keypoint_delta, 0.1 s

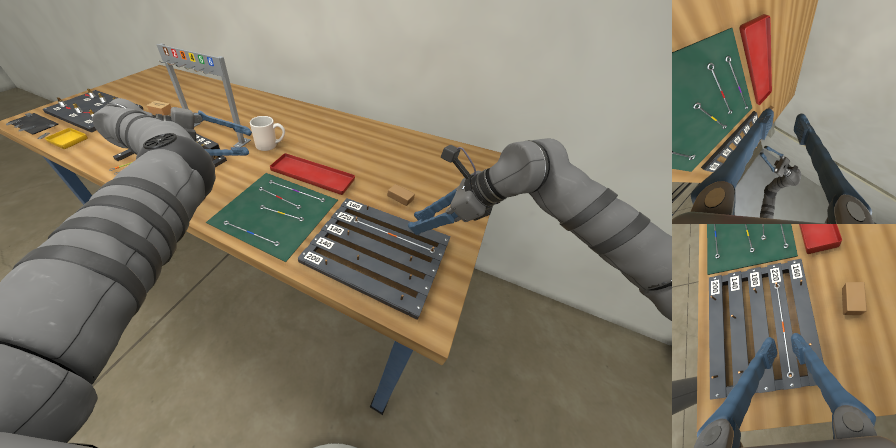R 192 483 469, -50 82 29, 50 0 86, 24. L -237 395 672, 84 38 38, 25 -90 35, 34. Camera 574, 0 72 69, 100 0 0

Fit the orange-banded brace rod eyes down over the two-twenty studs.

R515466492500500498500500498 L500500500
